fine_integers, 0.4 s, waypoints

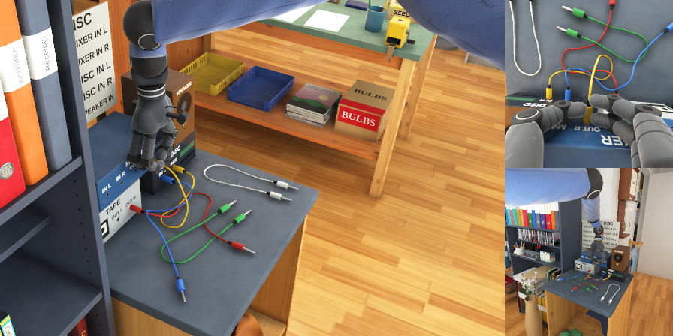R 973 -303 122, -3 0 -100, -3 100 0, 4, tips 0 -15 159, 15 10 161, -15 13 160. Base. Camera 371 527 873, 32 -74 -60, -89 -44 7
97312,-30270,12154,394,-31125,34,380,0,-1483,15908,1517,956,16087,-1517,1339,15992,0,0,0

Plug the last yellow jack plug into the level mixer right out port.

95298,-30710,14154,-997,-31983,53,988,0,-1871,15903,1517,1482,16078,-1517,1638,15990,-16,-3,-7
